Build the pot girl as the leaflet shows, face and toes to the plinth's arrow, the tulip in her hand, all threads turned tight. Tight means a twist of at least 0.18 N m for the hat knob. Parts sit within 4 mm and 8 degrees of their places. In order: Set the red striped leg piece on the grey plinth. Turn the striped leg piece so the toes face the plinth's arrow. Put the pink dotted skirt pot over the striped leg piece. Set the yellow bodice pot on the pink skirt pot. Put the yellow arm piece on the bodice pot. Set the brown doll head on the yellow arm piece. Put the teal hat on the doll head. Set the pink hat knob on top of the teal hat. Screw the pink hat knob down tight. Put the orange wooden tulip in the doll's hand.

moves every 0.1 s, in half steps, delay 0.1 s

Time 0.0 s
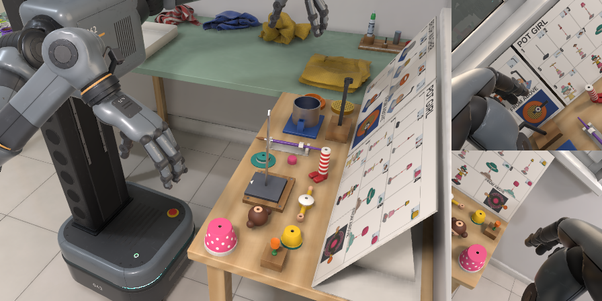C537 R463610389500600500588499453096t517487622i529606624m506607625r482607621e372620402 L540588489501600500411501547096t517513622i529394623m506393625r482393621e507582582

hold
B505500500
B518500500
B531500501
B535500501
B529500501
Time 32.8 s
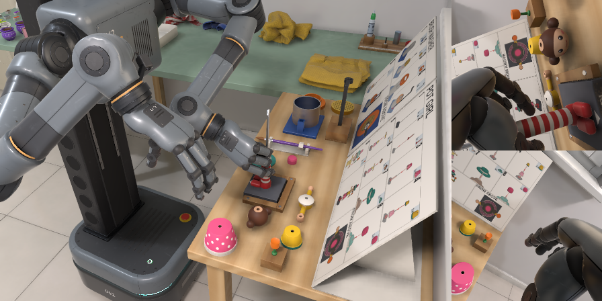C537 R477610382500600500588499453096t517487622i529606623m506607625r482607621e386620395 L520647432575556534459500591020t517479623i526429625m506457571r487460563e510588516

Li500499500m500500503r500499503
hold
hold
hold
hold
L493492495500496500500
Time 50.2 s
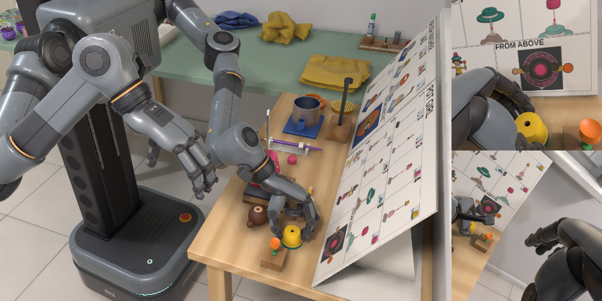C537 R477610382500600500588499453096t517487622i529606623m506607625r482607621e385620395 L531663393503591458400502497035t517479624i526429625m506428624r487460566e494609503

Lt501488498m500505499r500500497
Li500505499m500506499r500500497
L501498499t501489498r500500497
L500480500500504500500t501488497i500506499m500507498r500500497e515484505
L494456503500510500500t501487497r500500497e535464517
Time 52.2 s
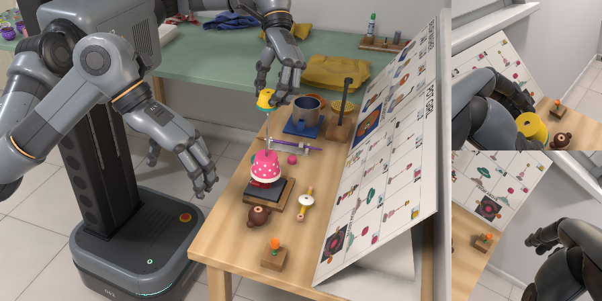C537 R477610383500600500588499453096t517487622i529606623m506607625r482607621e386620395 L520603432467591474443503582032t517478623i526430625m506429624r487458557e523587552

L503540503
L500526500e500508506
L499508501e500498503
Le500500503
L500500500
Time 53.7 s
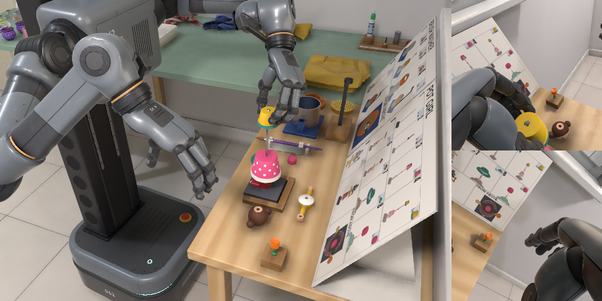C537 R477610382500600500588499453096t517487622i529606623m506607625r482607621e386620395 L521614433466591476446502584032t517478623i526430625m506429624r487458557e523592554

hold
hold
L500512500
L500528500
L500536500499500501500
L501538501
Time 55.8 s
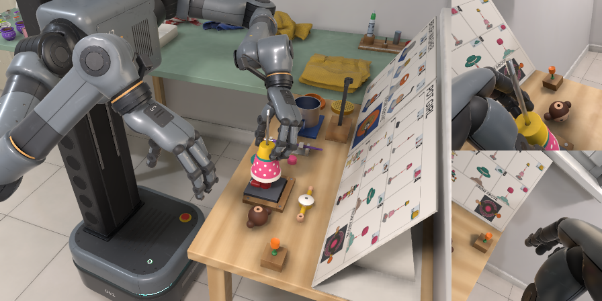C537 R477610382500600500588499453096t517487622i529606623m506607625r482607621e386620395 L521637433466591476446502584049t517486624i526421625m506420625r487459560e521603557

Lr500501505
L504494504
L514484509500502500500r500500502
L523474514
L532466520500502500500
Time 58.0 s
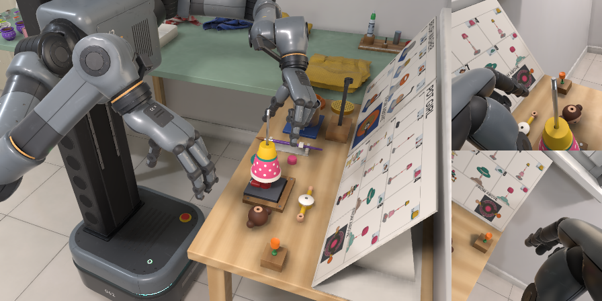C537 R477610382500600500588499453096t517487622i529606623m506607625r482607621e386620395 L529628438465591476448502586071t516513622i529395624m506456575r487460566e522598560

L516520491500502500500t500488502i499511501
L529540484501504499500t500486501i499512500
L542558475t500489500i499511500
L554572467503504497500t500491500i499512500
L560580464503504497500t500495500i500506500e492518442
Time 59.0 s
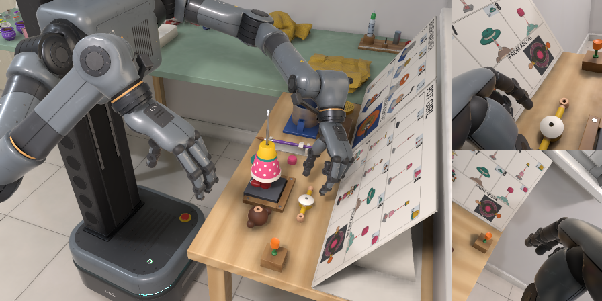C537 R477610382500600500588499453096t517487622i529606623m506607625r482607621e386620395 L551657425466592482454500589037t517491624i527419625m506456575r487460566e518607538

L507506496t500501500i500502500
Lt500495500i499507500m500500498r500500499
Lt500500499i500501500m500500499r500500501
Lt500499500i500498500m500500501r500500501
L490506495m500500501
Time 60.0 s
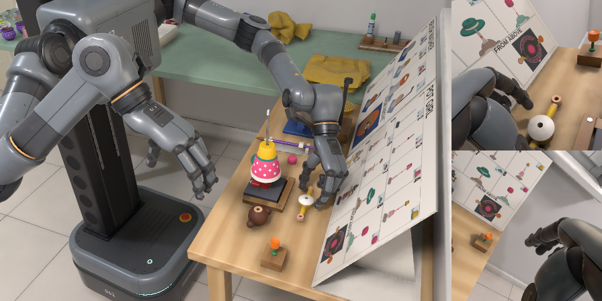C537 R477610382500600500588499453096t517487622i529606623m506607625r482607621e386620395 L547663422467593482454501589033t517488624i527420625m506456575r487460567e516610535

L490516495t500496500i500505500
Lt500496500
Lt500498500i500503500r500500499
Lt500492499i499508499m500500498r500500498
Lt499500500i500501500m500500499r500500499
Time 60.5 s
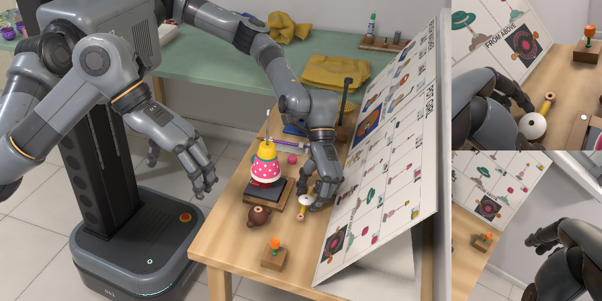C537 R477610382500600500588499453096t517487622i529606623m506607625r482607621e386620395 L545666421467593482454501589024t517482624i526427625m506456575r487460567e515611534

Lt500496500i500504500m500500501r500500501
L500502500t500499500i500501500m500500501r500500501
Lt500493499i499507499m500500499r500500499
Lt501488498i499512497m500500497r500500497
Lt501486497i499513496m500500497
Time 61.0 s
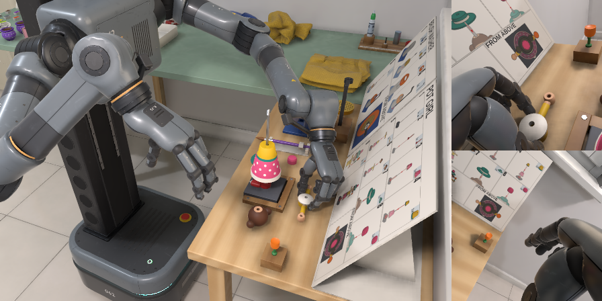C537 R477610382500600500588499453096t517487622i529606623m506607625r482607621e386620395 L545666421467593482454501589017t517478623i525433625m506456573r487460565e515611534

Lt501486497m500500497r500500497
Lm500500497r500500497
L500490500t501489498i499509498m500500497r500500497
L500472500t501488498i499510498m500500497r500500497
L497442503t502490498i499509498m500500497r500500497e514470515
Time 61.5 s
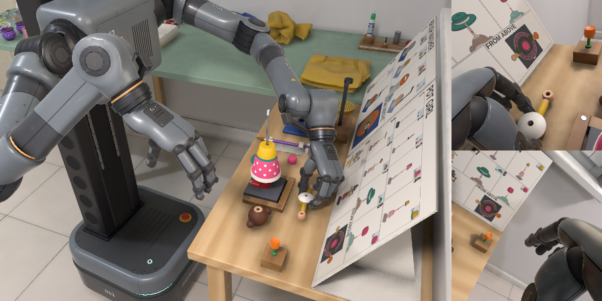C537 R477610382500600500588499453096t517487622i529606623m506607625r482607621e386620395 L545665421467593482454501589014t516476623i525434624m506456569r487460561e515611534

L490414507500502500500t502495499i500505499m500500497
L485396511m500500497r500499498
L481386512t502493499i499507498
L478384515t501491499i499508498m500499498r500499499
L475384515t501489498i499510497r500499499e512448522
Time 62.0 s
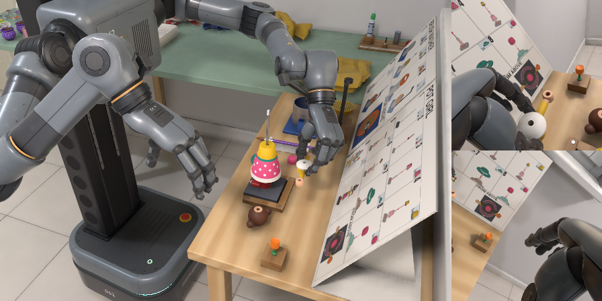C537 R477610382500600500588499453096t517487622i529606623m506607625r482607621e386620395 L542639423467593482455501589015t516476623i525434624m506456565r487459558e520601539

L472386517t502488497i499511497r500499499e511444517
L468388519t503487497i499513496r500499499
L462396521500500500500t503486497i499514496
L459408524
L459436524
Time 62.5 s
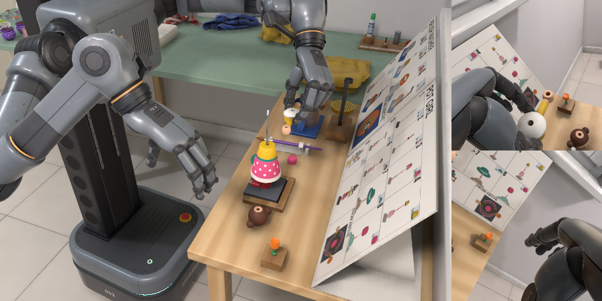C537 R477610382500600500588499453096t517487622i529606623m506607625r482607621e385620395 L533609428467593482454502589014t516475623i525434624m506455564r486457556e522588545

L460470521501502499500
L463498515
L470516511500504500500
L480518508t503489498i499511497
L491508502t502494499i499506499e500498503
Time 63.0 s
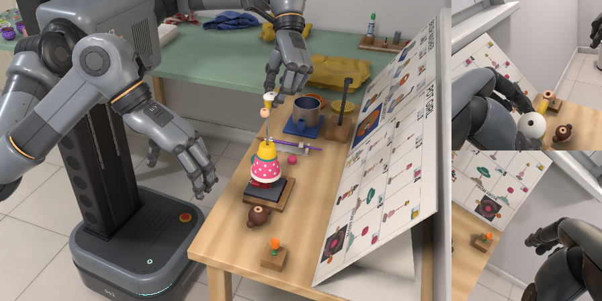C537 R477610382500600500588499453096t517487622i529606623m506607625r482607621e385620395 L523605433468593483456502590014t516475623i525434624m506455564r486457556e523586551

Lt502495499i499505499e500494500
L500500500
Lr500500501
L499504501503500503500
L499506501505502506500
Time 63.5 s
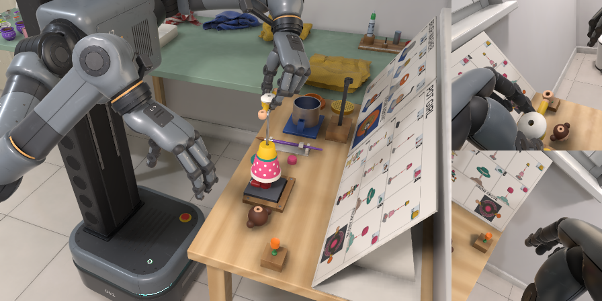C537 R477610382500600500588499453096t517487622i529606623m506607625r482607621e386620395 L522606433467593483456501590015t517476623i525433625m506455564r486457557e523586551

L500510500507502505500
L500510500
L500512500
L500512500
L500510500
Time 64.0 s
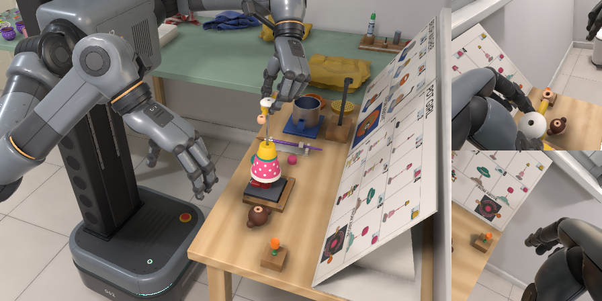C537 R477610382500600500588499453096t517487622i529606623m506607625r482607621e386620395 L522608433465593486457497590015t517476623i525433625m506455564r486457557e523586550

L500510500
L500508500
L499504501
hold
hold
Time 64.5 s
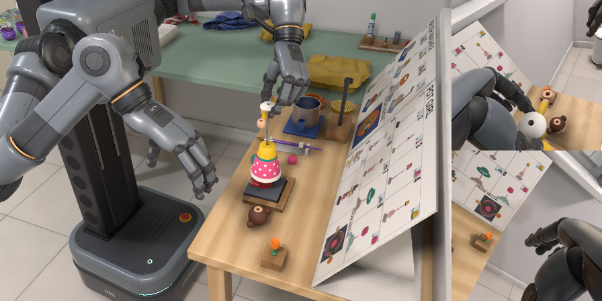C537 R477610382500600500588499453096t517487622i529606623m506607625r482607621e386620395 L522610433465593486457497590015t517476623i525433625m506455564r486457557e523587550

L500516500
L500534500
L501546501
L500552500499500501500
L500560500
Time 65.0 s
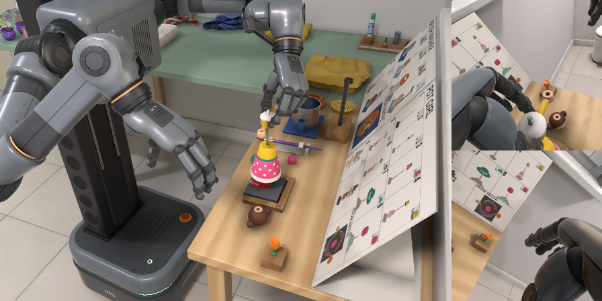C537 R477610382500600500588499453096t517487622i529606623m506607625r482607621e386620395 L522618433465593486457497590015t517476623i525433625m506455564r486457557e523590551

L500564500e498524507
L500552500
L500530500t501496500i500504499m500500501
L499514501t500499500i500502500m500500501
Lt500501500i500499500m500500499
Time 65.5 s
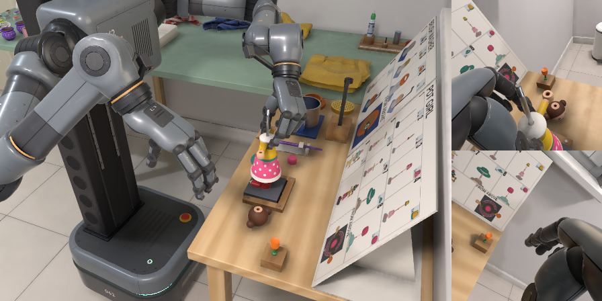C537 R477610382500600500588499453096t517487622i529606623m506607625r482607621e385620395 L522631433464592486457497590016t517476624i525433625m506455564r486457557e522596552

Li500498500m500500499
Lt500502500i500498500
L500500500t500502500i500498500
Lt500506500i500494500m500500502r500501501
L500500500t500507500i501491500m500501506r500501505
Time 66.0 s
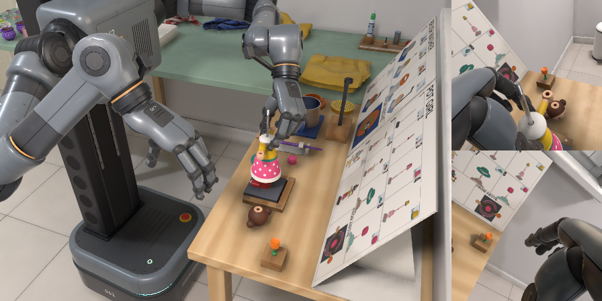C537 R477610382500600500588499453096t517487622i529606623m506607625r482607621e385620395 L522631433464592486457497590020t517479624i526430625m506455563r486457557e522597553

Lm500500506r500502506
Lm500500506r500501506
Lm500500505r500501504
Lm500501505r500500503
Rr501487501
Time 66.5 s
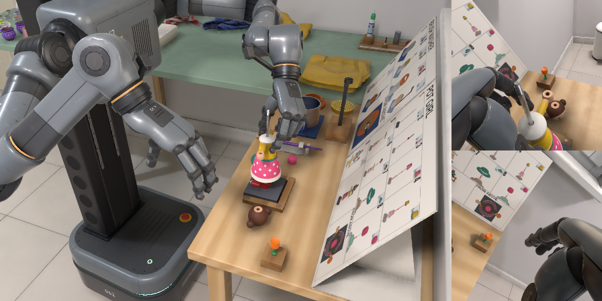C537 R477610382500600500588499453096t517487622i529606623m506607625r482607621e386620395 L522631433464592486457497590030t517485624i526422625m506456572r487460565e522597553

Rr503461495
Rr505440469
Rr504450452
Rr501476454
hold
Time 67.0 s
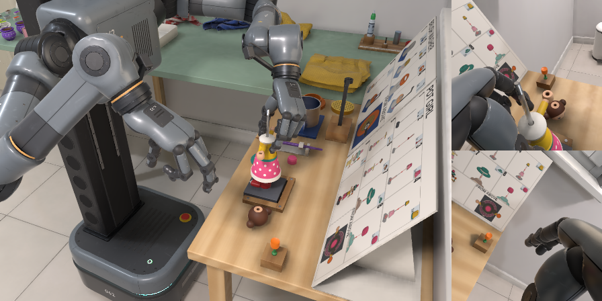C537 R477610382500600500588499453096t517487622i529606623m506607625r487541583e385620395 L522631433464592486457497590030t517486624i526422625m506456575r487459566e522597553

hold
R511514506501502499500t500501500i500499500m500499500 L512488508
R522530512504504499500t500506502i499494501m500493500r500500499 L526472514
R536552521507508496500t500512502i499489501m500488500 L538460517
R550570530510512493500t500514501i499486501m500488500 L543458523
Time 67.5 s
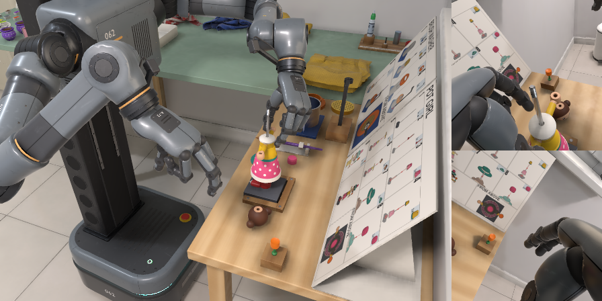C537 R482617385502600503587500450090t517493624i528599625m506600625r487540567e386623396 L527626435464592486457497590030t517486624i526422625m506456575r487459566e523595554

R558582534512514492500t500511500i499489500m500488500 L548458532499500499500
R561586536513514491500t500504500i500496500m500495500 L556464543
R562588538513512491500t500503500i500498500m500496500 L567480564499498499500
R562588538510512491500t500507500i500497500m500497500r500500499 L575496581e496496558
R559582535510514491500t500501500i500499500m500498500r500501500 L577508589e493498561
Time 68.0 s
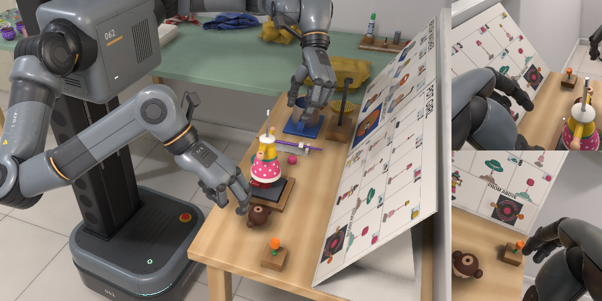C537 R497638394509599513581500441069t517504624i527589625m506590625r487540567e391631400 L542619448466593484456499590030t517486624i526422625m506456575r487459566e523592561

R551574532509512492500t500504500i500497500m500497500r500500499 L574512589497500500500e491504558
R537556523507508493500t500498500i500501500m500500499r500500501 L570512585e489506551
R525534515503506494500m500501500 L565510576499498499500e490500542
R512518508502504496500i500501500m500501500 L547508557
L531504537
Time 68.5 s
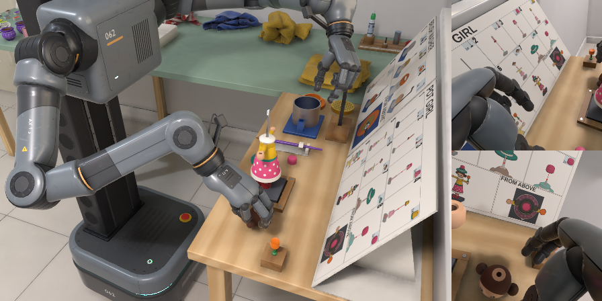C537 R508653401516597518575500434066t517506624i527588625m506588624r487540567e396639407 L561622471467593482455501589030t517486624i526422625m506456575r487459566e520592576

R499500499500500500500 L515502516
L504502504
hold
hold
R508508509
R516516518
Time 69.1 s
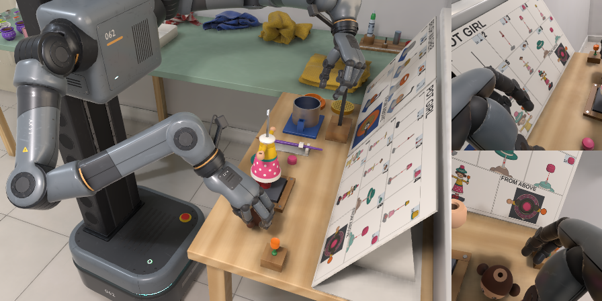C537 R508653401517597518575499434066t517505624i527588625m506588624r487540567e396640407 L564623474467593482455501589030t517486624i526422625m506456575r487459566e520593578

R516522520
R515522519t500501500i500498500m500497500
R512520516t500507500i499492500m500492500
R508518509t500510500i499490500m500495500
R505518506i500496500m500495500
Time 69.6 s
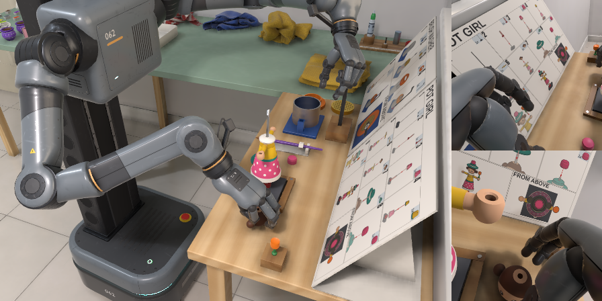C537 R513659406517597518575499434058t517509624i527583625m506583624r487540567e399643409 L564623474467593482455501589030t517486624i526422625m506456575r487459566e520593578

R504518504t500503500i500497500m500496500
R503510503t500498500i500499500m500499500
Rt500503500i500496500m500498500r500500499
Rt500501500i500499500
Rt500504500i500498500m500497500
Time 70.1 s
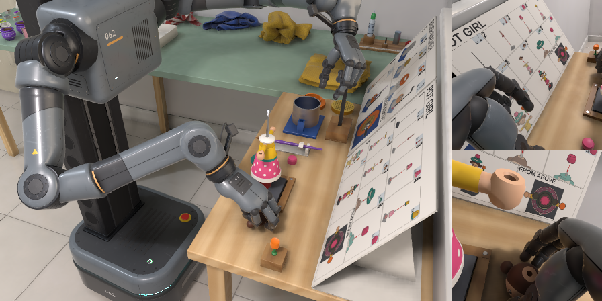C537 R513662406517597518575499434047t517515624i526577625m506579624r487540567e400643410 L564623474467593482455501589030t517486624i526422625m506456575r487459566e520593578

R500500500t500502500i500497500
R500502500t500505500i499494500m500495500r500500501
Rt500505500m500495500
Rt500501500i499494500m500495500
Rt500503499i500498499m500499499
Rt500510498i500496499m500497499r500500498
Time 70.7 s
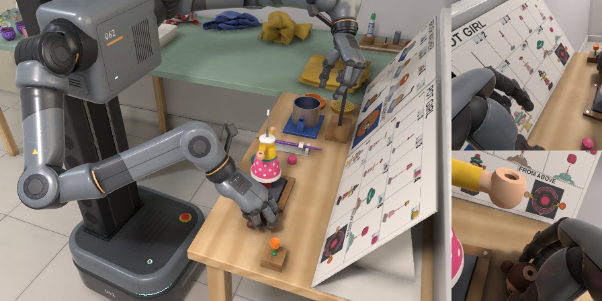C537 R513662406517597518575499434039t517518624i526572625m506574625r487540567e399643410 L564623474467593482455501589030t517486624i526422625m506456575r487459566e520593578

Rt501517497i500494499m500495499r500500497
R500498500t501517497i499492499m500494499r500500497
R500482500500498500500i499491498m500492498r500500497
R503462500500496500500t502516497i499490498r500500497
R511434498500494500500r500500497
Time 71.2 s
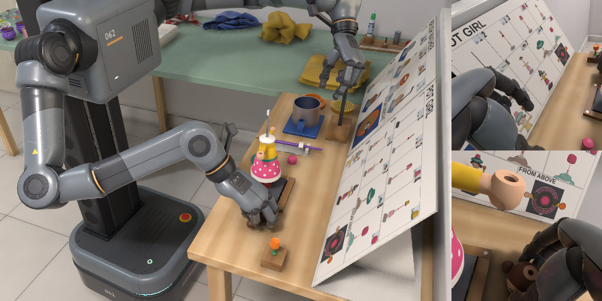C537 R513661406517597518575500434037t516520624i526572625m506574625r487540564e400643410 L564623474467593482455501589030t517486624i526422625m506456575r487459566e520593578

R519414494500490500500r500500497
R526398495500486500500
R527392500500486500500r500501497
R527388505500484500500
R526388514501482501500
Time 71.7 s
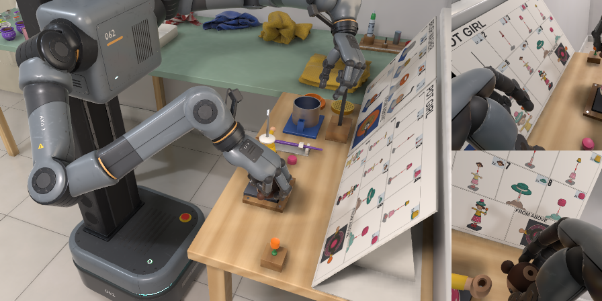C537 R519637406515597520582499442037t517519624i526572625m506573624r487541559e411635404 L564623474467593482455501589030t517486624i526422625m506456575r487459566e520593578

R522388524500480500500r500501498
R515396537500480500500
R506410551501478499500
R497426565501474499500
R488450576500474500500
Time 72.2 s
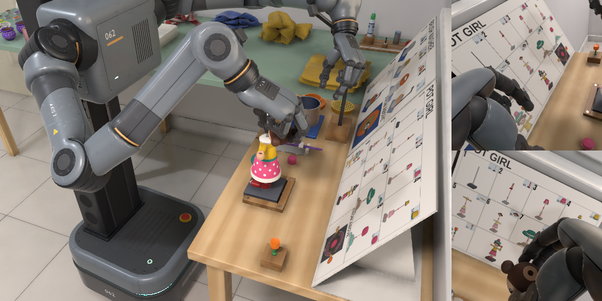C537 R523609414511597523591500459037t517519624i526572625m506573624r486542556e427621401 L564623474467593482455501589030t517486624i526422625m506456575r487459566e520593578

R483472576500476500500e517488504
R485490563501480501500
R490498542501486501500
R495502521
hold
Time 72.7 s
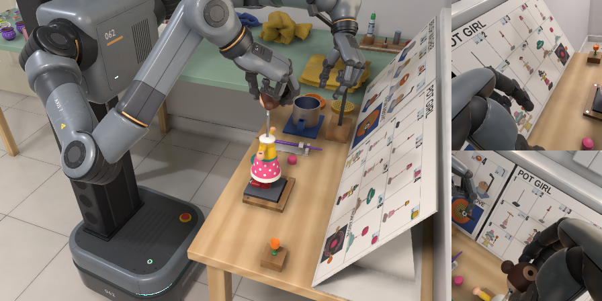C537 R520602432505597524597500478037t517519624i526572625m506573624r486542556e432619403 L564623474467593482455501589030t517486624i526422625m506456575r487459566e520593578

R500500500
hold
hold
R499504501
R499508501
R499510501501500499500
